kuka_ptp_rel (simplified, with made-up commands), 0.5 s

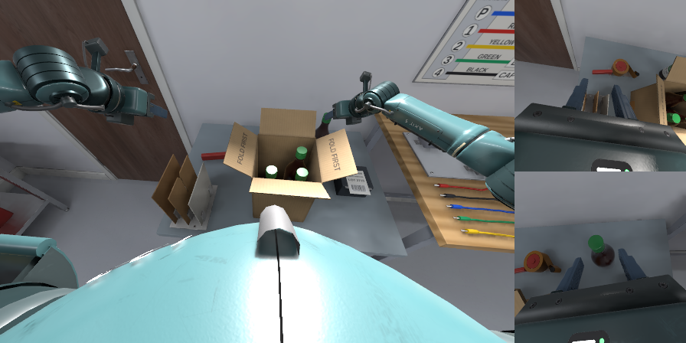R joints 70 38 -76 70 -122 47 26, 694 -239 272, 65 14 -74, 20 -98 -1, 64. L joints 118 76 -117 127 -119 59 56, 486 302 403, 68 -5 -73, -8 -100 -1, 44. Torso joints 482. Base. Head 5 52. Camera 103 6 682, 61 5 -79, 8 -100 0

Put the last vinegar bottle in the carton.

R: PTP_REL {A1 -0.83, A2 -9.83, A3 0.05, A4 -17.11, A5 3.46, A6 -5.60, A7 -8.29}
L: PTP_REL {A1 0.05, A2 0.07, A3 0.02, A4 0.13, A5 -0.03, A6 0.08, A7 0.04}
